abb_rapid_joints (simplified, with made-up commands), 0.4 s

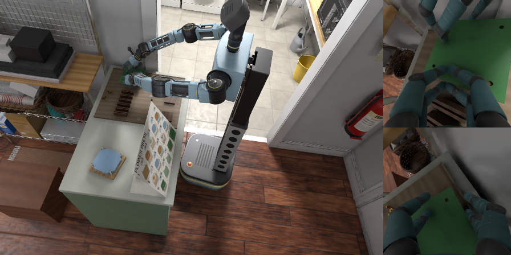R joints 69 12 -93 42 -120 43 -22, 703 -137 890, 53 4 -85, -33 -91 -25, 60, tips 19 -38 131, 19 38 131, -19 43 131, -19 -38 131. L joints 77 4 -122 47 -86 16 -110, 660 -18 885, 51 -42 -75, -84 -42 -34, 0, tips 18 7 130, 19 -7 131, -19 -9 130, -19 4 128. Torso joints 798. Base. Camera 45 1040 2142, 8 -56 -83, -96 -27 9
T_ROB_R: MoveAbsJ [69.2,12.5,-93.1,41.8,-120.0,42.6,-22.4], v10, fine, tool0;
T_ROB_R: g_MoveTo 60.1;
T_ROB_R: Set_thumb [18.5,-38.1,131.2];
T_ROB_R: Set_index [18.6,38.2,131.2];
T_ROB_R: Set_middle [-18.6,42.9,130.9];
T_ROB_R: Set_ring [-18.6,-38.1,130.8];
T_ROB_L: MoveAbsJ [76.9,4.3,-121.6,47.4,-86.0,15.6,-109.6], v10, fine, tool0;
T_ROB_L: g_MoveTo 0.0;
T_ROB_L: Set_thumb [18.3,6.5,130.4];
T_ROB_L: Set_index [18.6,-6.5,130.6];
T_ROB_L: Set_middle [-18.6,-8.6,130.4];
T_ROB_L: Set_ring [-18.6,3.7,127.9];
Set_torso [797.8];
Set_base [0.0,0.0,0.0];

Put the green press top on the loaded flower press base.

T_ROB_R: MoveAbsJ [76.0,21.5,-92.6,61.5,-121.8,52.6,-14.1], v200, fine, tool0;
T_ROB_R: g_MoveTo 60.4;
T_ROB_R: Set_thumb [18.5,-38.2,131.3];
T_ROB_R: Set_index [18.6,38.4,131.2];
T_ROB_R: Set_middle [-18.6,21.5,129.1];
T_ROB_L: MoveAbsJ [91.2,10.7,-126.2,67.2,-98.7,17.7,-87.4], v200, fine, tool0;
T_ROB_L: g_MoveTo 0.3;
T_ROB_L: Set_thumb [18.3,5.5,129.4];
T_ROB_L: Set_index [18.6,-3.4,128.5];
T_ROB_L: Set_middle [-18.6,-4.2,128.4];
T_ROB_L: Set_ring [-18.6,4.5,128.7];
Set_base [0.1,0.3,0.0];
